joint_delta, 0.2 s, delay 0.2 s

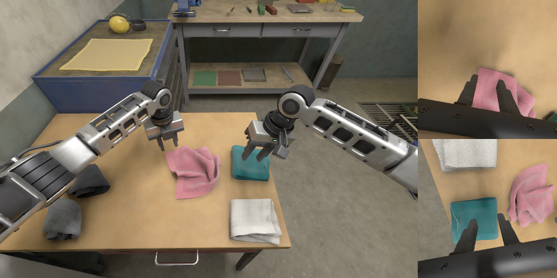R joints 48 38 -57 99 69 -86 45, 440 -129 902, 0 27 -96, -8 96 27, 38. L joints 50 18 -52 70 45 -94 -119, 522 136 856, 3 1 -100, 40 -92 0, 36. Torso joints 477. Base. Head 0 49. Camera 118 0 1347, 66 0 -75, 0 -100 0

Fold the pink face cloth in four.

R519380437510420440638497 L506492503471510502487500 E499501
